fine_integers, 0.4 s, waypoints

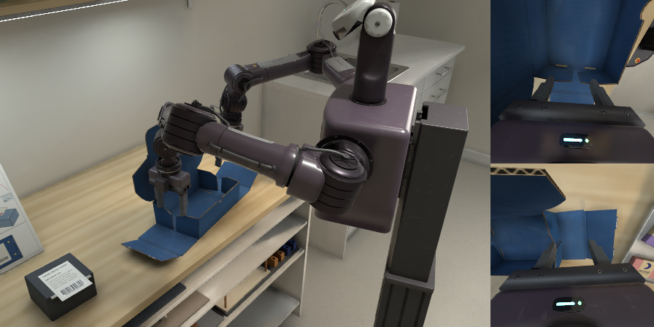R 510 -252 107, 13 8 -99, -15 -98 -10, 63. L 550 36 89, 1 0 -100, -99 14 -1, 71. Base. Camera -35 983 850, 31 -81 -49, -93 -36 1
50957,-25185,10678,-30339,2321,-1963,6311,54989,3615,8878,-20569,23684,-109,7113,0,0,0

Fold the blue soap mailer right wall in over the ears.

49602,-33529,8907,-29276,2223,-605,153,54936,3584,7443,-20598,23734,0,8020,4,9,-2
